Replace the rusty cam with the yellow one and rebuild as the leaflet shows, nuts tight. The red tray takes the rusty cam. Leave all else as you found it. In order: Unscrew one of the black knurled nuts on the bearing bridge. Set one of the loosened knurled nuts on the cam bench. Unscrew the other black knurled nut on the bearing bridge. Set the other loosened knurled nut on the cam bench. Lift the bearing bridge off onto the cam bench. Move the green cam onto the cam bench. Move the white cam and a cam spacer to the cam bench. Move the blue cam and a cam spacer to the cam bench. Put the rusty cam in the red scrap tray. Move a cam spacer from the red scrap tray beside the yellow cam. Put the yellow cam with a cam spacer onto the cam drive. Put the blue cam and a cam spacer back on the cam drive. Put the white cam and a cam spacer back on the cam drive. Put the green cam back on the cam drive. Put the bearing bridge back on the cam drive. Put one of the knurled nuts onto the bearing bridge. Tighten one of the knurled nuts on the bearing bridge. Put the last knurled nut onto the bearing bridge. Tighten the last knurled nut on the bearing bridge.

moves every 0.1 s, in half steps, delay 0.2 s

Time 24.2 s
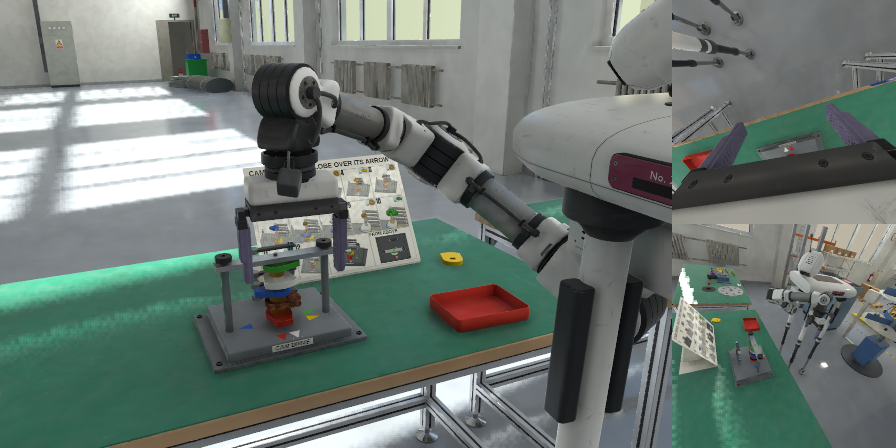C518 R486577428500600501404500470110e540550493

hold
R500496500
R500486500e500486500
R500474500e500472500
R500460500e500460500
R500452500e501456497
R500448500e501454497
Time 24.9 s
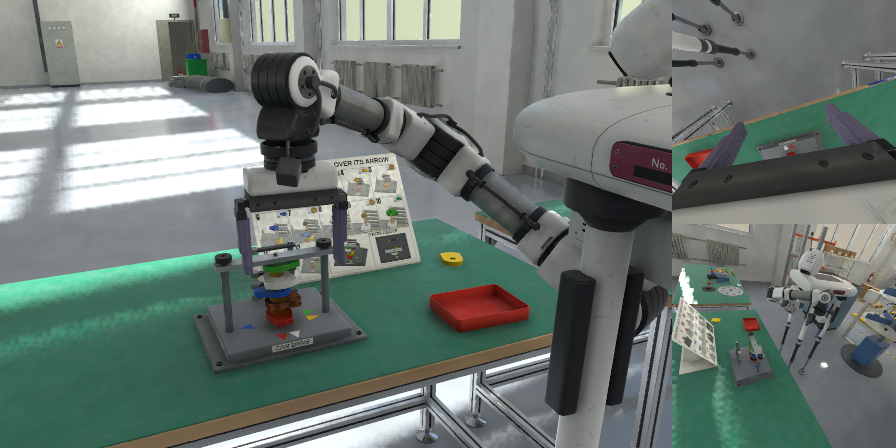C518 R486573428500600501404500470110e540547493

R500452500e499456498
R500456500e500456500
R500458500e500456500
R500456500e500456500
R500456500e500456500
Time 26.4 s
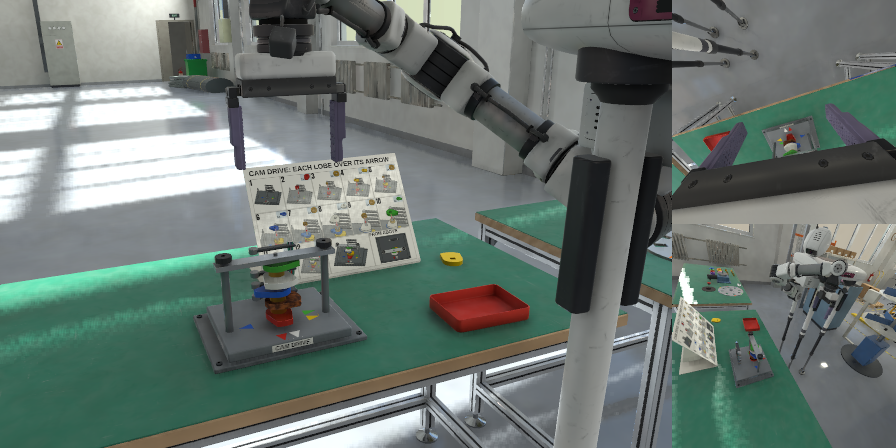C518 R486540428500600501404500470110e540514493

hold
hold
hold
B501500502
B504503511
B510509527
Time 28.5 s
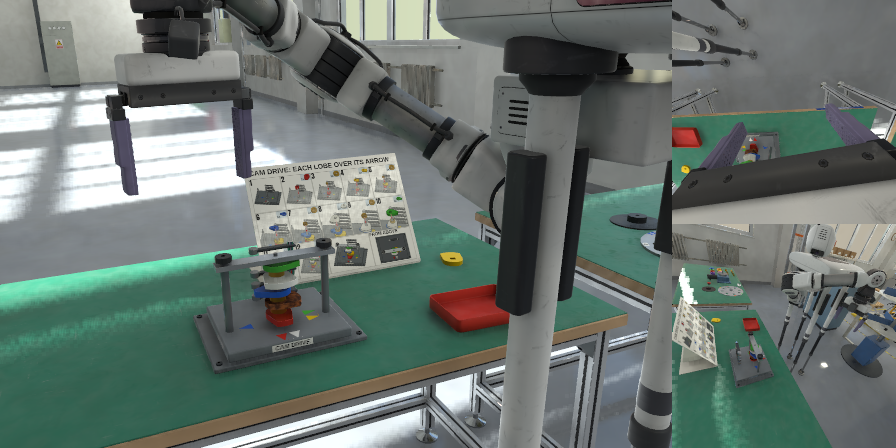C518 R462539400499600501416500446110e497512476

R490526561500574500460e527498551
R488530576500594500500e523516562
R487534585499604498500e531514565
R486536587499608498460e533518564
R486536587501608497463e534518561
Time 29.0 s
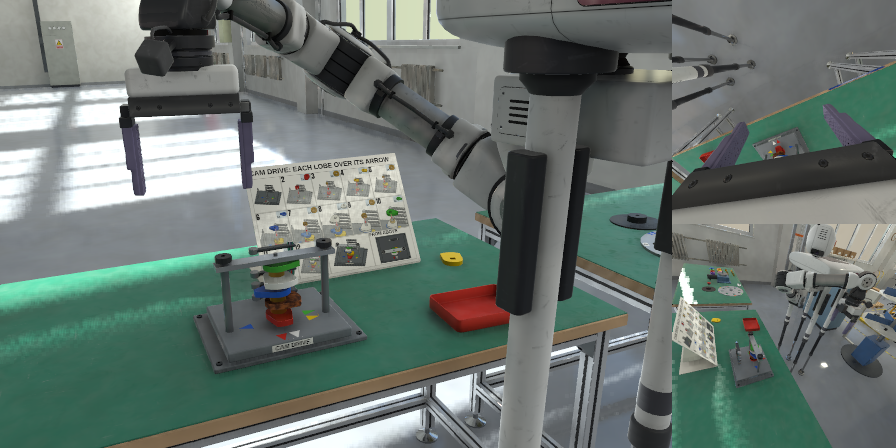C518 R461544410499600501401499490097e502513486

R486536587502608499500e539512557
R486536587502608499500e540512555
R486534587500610500500e538518551
R486534587500610500500e543510547
R486536587500608500500e545504541
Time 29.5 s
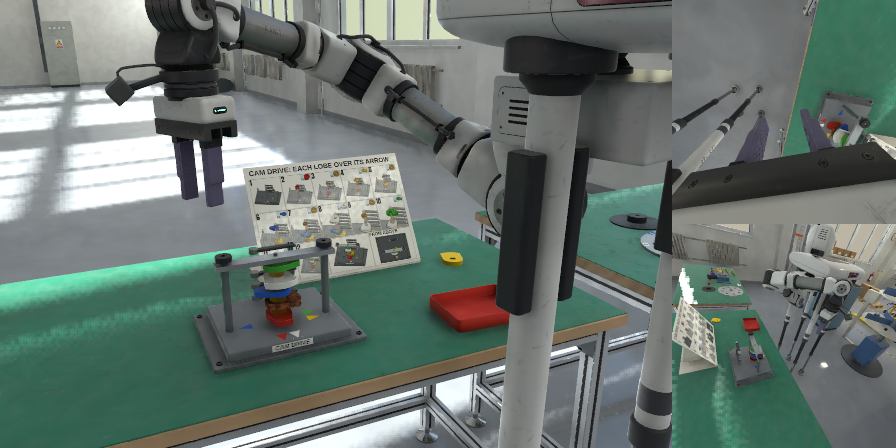C518 R457553433500600500435500576046e511516502

R486536587501608497500e538518540
R486536587501608497500e536518536
R485536588502608499500e540506530
R486534587502608499500e534518533
R488534586500610500500e529524531
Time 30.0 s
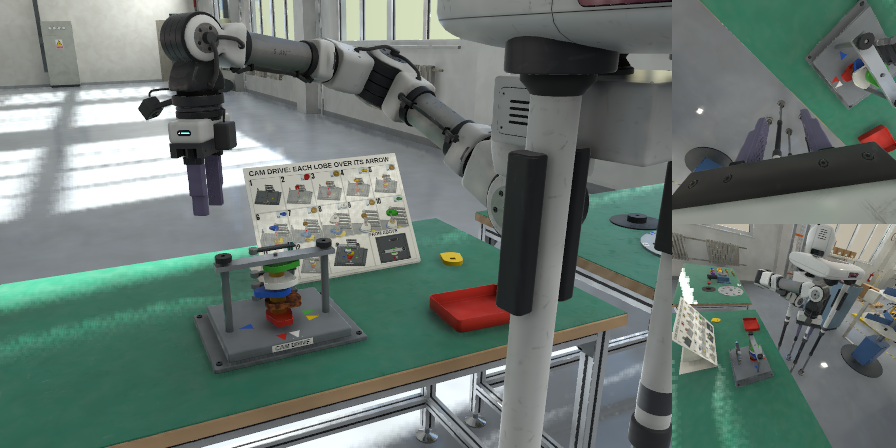C518 R453562455501600499526500597046e521520513

R486536587500610500500e533512525
R485536588502608499500e533498516
R486534587502608499500e522518519
R486534587502608499500e518526520
R486538587500608500500e516518517
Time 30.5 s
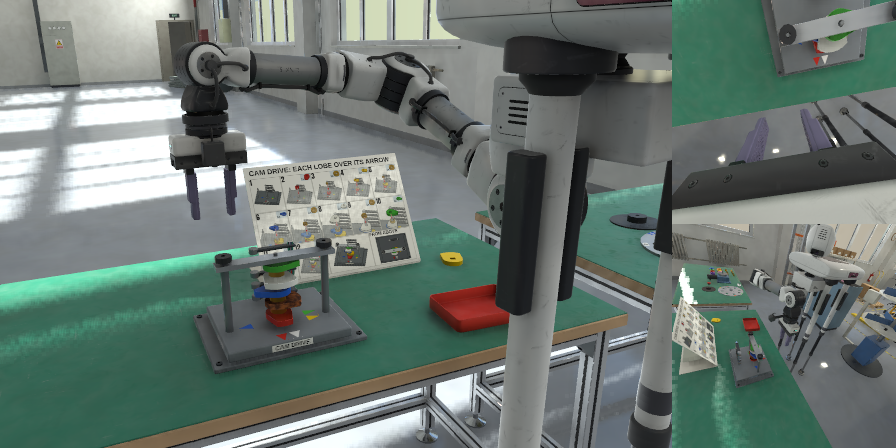C518 R450572478500600499594500533046e530523519

R487542585500606500500
R489546577500598500500
R490548557500572500500
R493546534502542499500
R498530514502518499500
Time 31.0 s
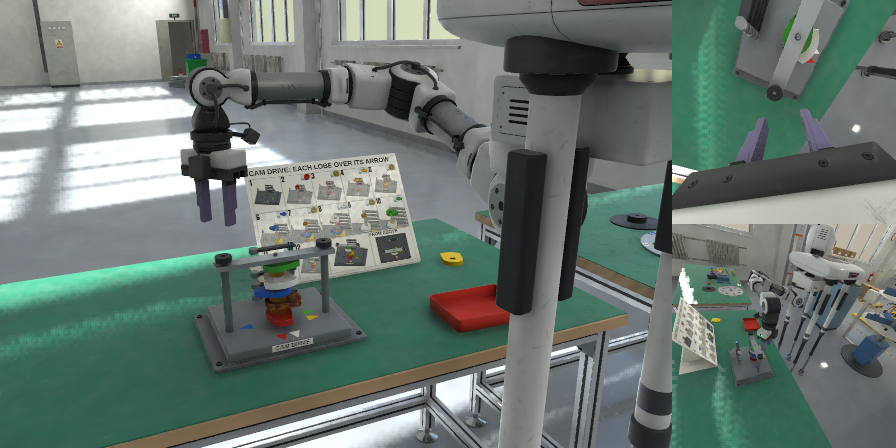C518 R446582499500600499582500443046e534527523

hold
hold
hold
R501520497500500500500
R503540497500504500500
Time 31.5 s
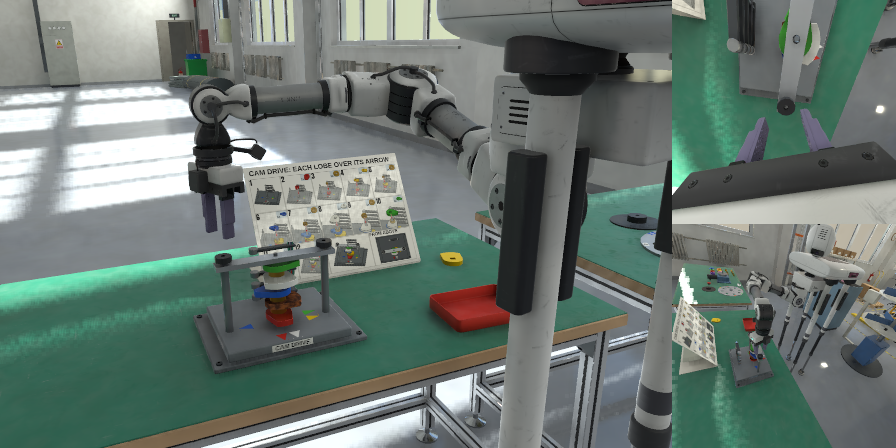C518 R446588504500600500570500428046e534529524

R504554498
R502552499
R502540499
R500524500
R500510500500502500500
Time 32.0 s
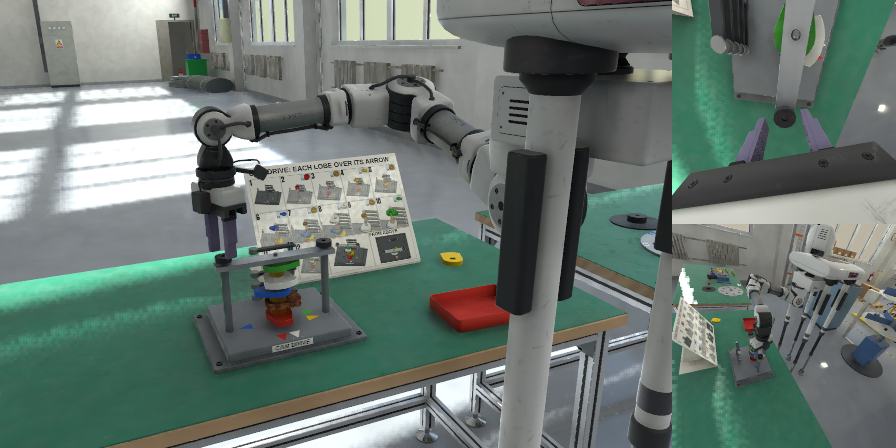C518 R446599503500600500569500427046e534533525

hold
hold
R500500500500500500469
R500502500
hold
R500502500
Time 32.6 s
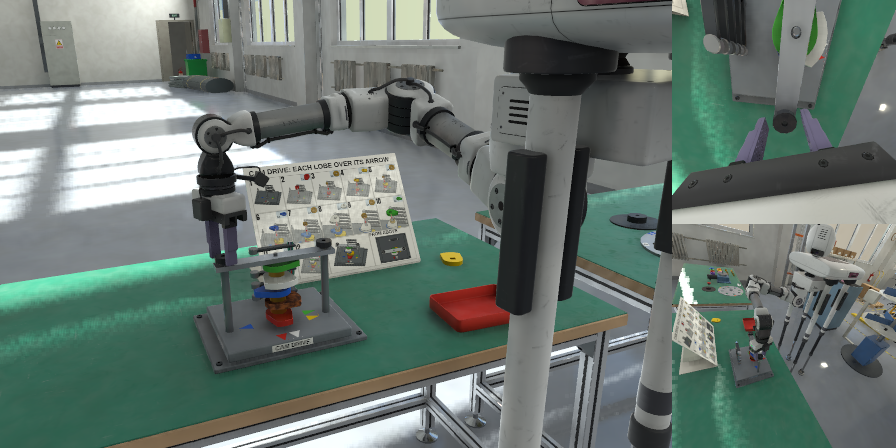C518 R446601503500600500568500427046e534534526

hold
hold
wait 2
R498500501501450502500
R498500501501400502500
R498500501501374502500
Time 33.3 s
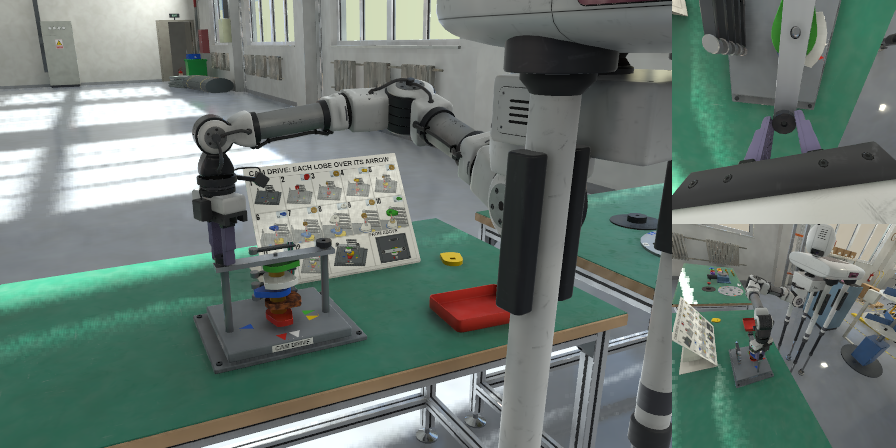C518 R446601503500600500570500428030e534534526

R500500500499374503500
R500500500499374503500
R500500500499374503500
R500500500499374503500
R500500500499374503500
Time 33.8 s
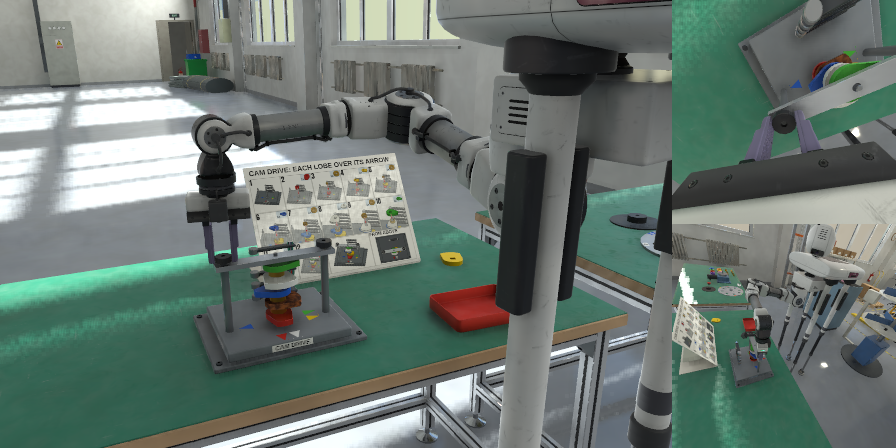C518 R446601503501600500598499518030e533539527

R501500502500374504500
R501500502500372504500
R501500502499372503500
R501500502498374501500
R501500502498374501500
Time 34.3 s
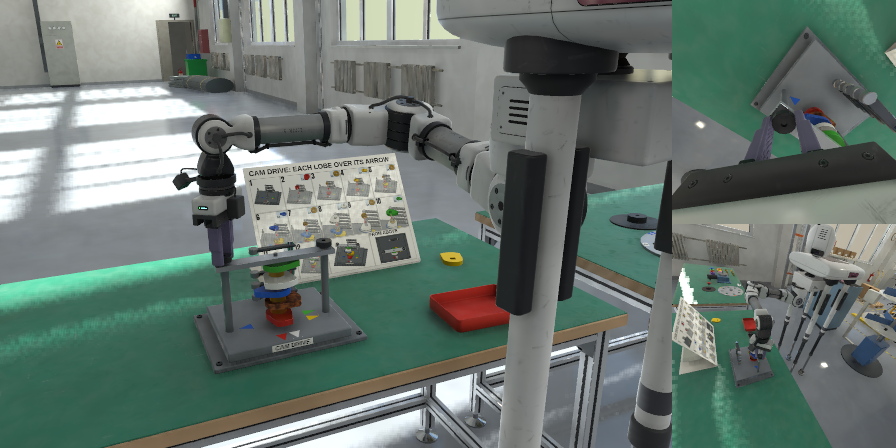C518 R446601503500600500526500597030e533543528

R501500502498374501500
R501500502498374501500
R502500504501374502500
R502500504501374502500
R502500504501374502500
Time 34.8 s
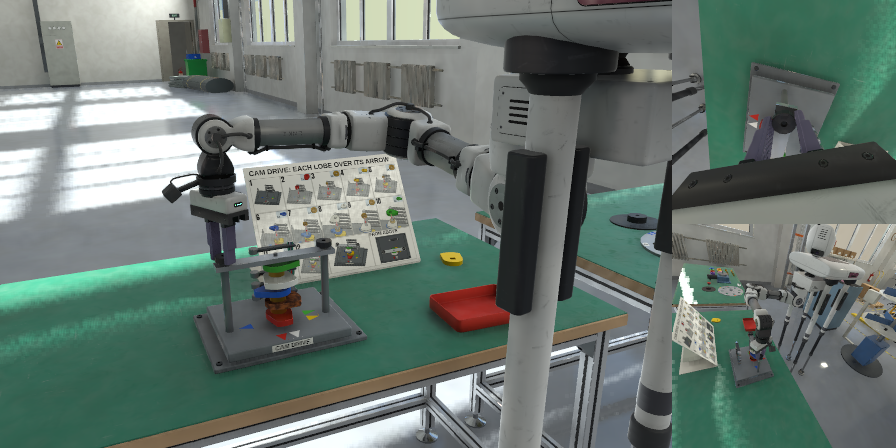C518 R446601503500600500418500557030e533546528

R502500504501374502500
R502500504501374502500
R501500502501374502500
R499500503501374502500
R499500503499374503500
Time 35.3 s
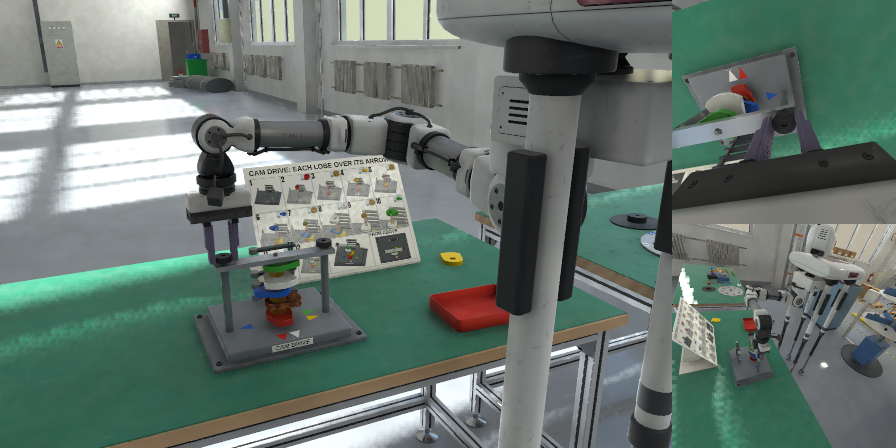C518 R446601503500600500413500450030e533549528

R499500503499380503510
R499500503499418503509
R499500503499468503500
R499500503500538500500
R500500500500592500500e503502501
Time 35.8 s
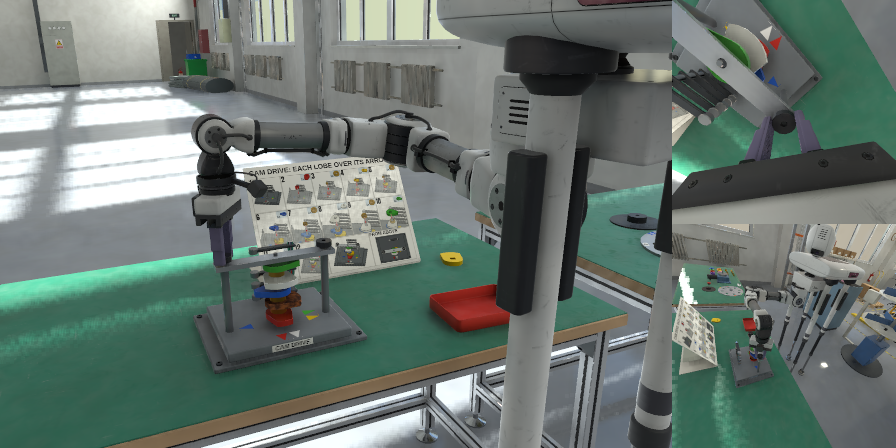C518 R446601503501600500484500401030e533550528

R502500499500622500500
R502502499500626500500
R500500500499626498500
R499500498499626498500
R500500500499628498500
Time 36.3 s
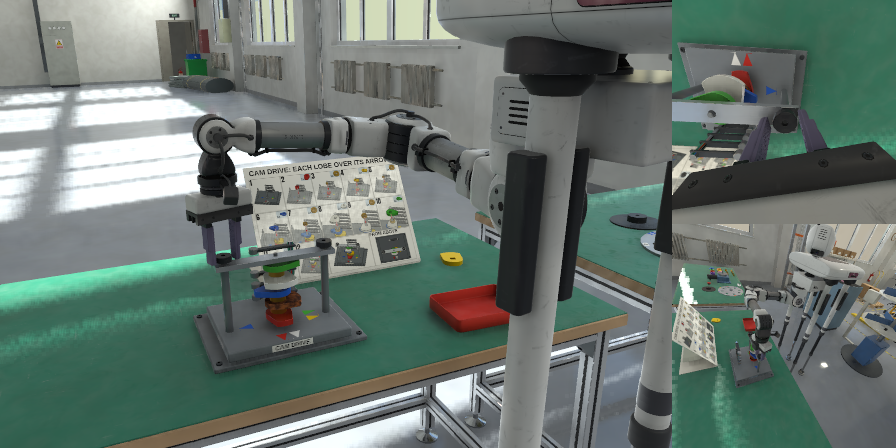C518 R446601503500600500423500437039e533550528

R500500500500626500500e503498501
R500500500500626500500
R500500500500626500500
R500500500499626498500
R500500500499626498500
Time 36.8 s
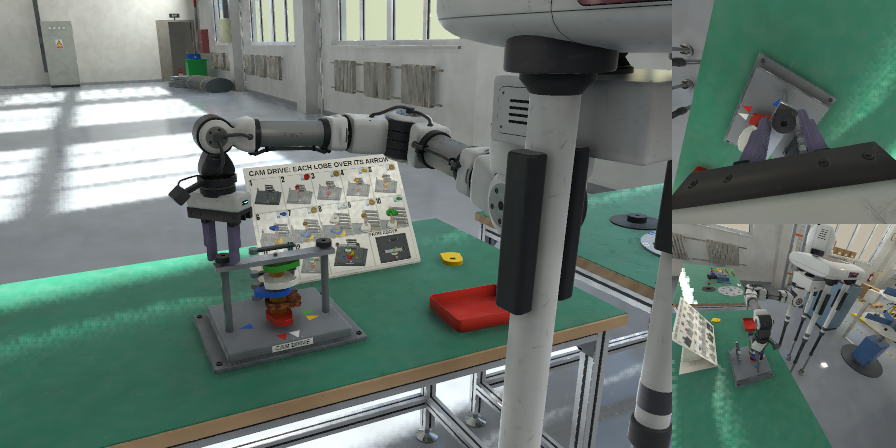C518 R446601503500600500415500552039e533548528

R500500500500626500500
R500498500500626500500
R500498500499626498500
R500500500499628498500e499492498
R498502501499628498500
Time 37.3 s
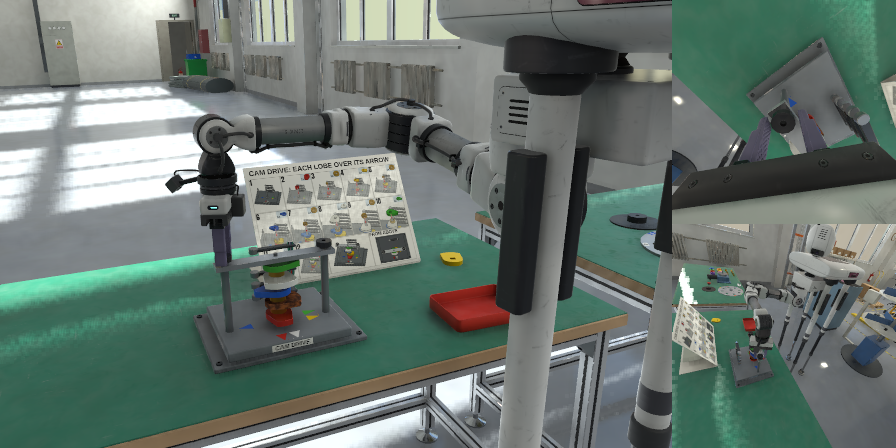C518 R446601503500600500509500600039e534544528

R500500500500626500500
R500498500499626498500
R500500500499626498500
R500500500499626498500
R500500500499626498500
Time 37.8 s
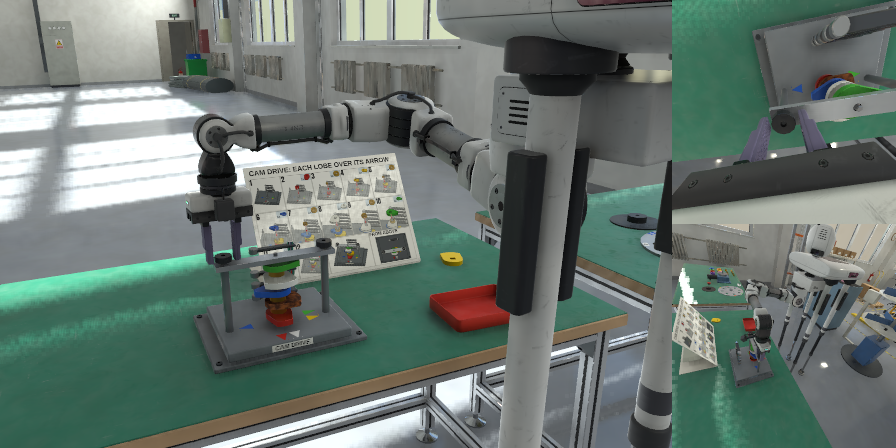C518 R446601503500600500589500545039e534541527

R500500500499626498500e500484496
R500500500501620497476
R500500500500582500500
R500500500500540500500
hold
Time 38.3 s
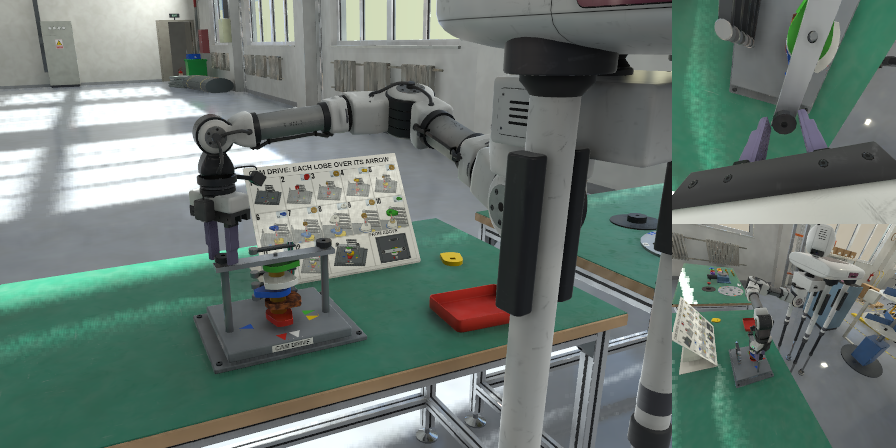C518 R446601503500600500575500434039e534536526

R500500500
R498500501500500500500
hold
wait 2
R498500501500450500500
R498500501500400500500
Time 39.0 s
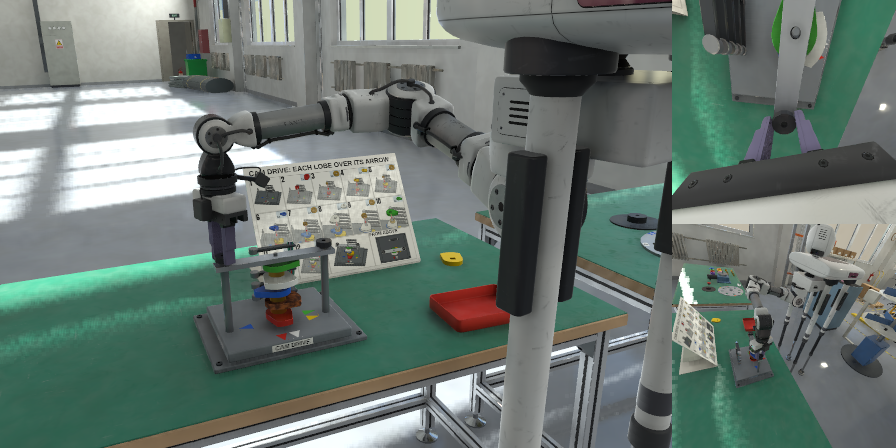C518 R446601503500600500568500427030e534535526

R498500501501374502500
R500500500501374502500
R500500500501374502500
R500500500499374503500
R500500500499372503500
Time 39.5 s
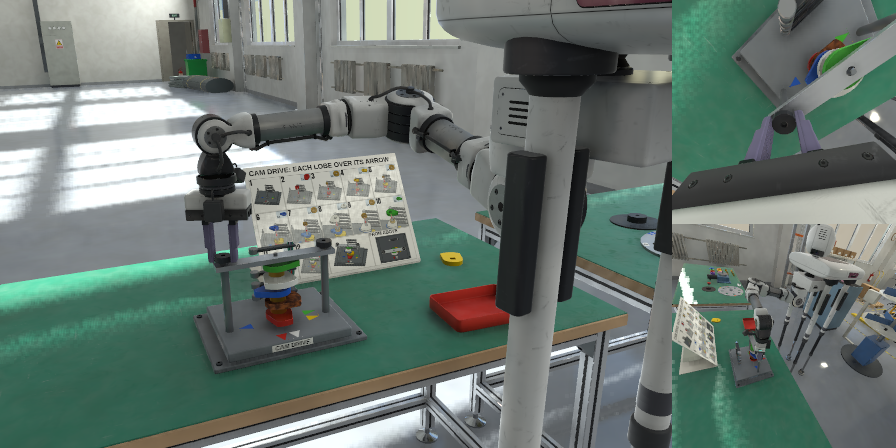C518 R446601503501600500600499507030e534538527

R500500500499372503500
R500500500499374503500
R501500502499374503500
R503500501499374503500
R503500501499374503500
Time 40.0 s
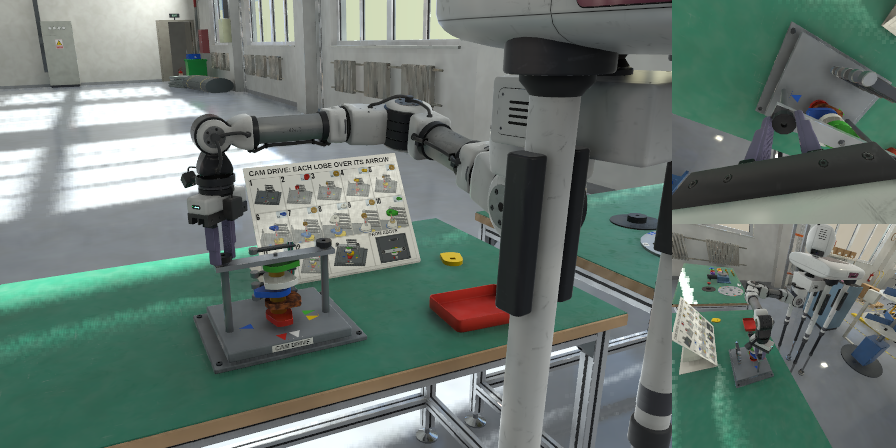C518 R446601503501600500537499593030e533542527

R503500501499374503500
R501500502498374501500
R502500504500374500500
R502500504500374500500
R502500504500374500500
